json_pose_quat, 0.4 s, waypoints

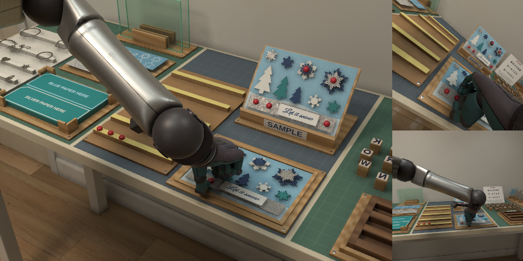R 294 -481 2, 6 -2 -100, 93 -36 6, 11, tips 17 28 106, 18 64 108, 7 44 70, -10 41 62, -22 40 55. Base. Camera -425 -611 644, 80 18 -58, 21 -98 -2
{"arm": {"position": [0.294, -0.481, 0.002], "rotation": [0.024, 0.824, 0.566, 0.018], "gripper": 0.011, "thumb": [0.017, 0.028, 0.106], "index": [0.018, 0.064, 0.108], "middle": [0.007, 0.044, 0.070], "ring": [-0.010, 0.041, 0.062], "little": [-0.022, 0.040, 0.055]}, "base": [0.000, 0.000, 0.000]}

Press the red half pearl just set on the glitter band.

{"arm": {"position": [0.282, -0.477, 0.016], "rotation": [-0.007, 0.824, 0.567, -0.005], "gripper": 0.009, "thumb": [0.017, 0.030, 0.106], "index": [0.018, 0.063, 0.108], "middle": [0.006, 0.043, 0.074], "ring": [-0.010, 0.041, 0.065], "little": [-0.021, 0.040, 0.058]}}
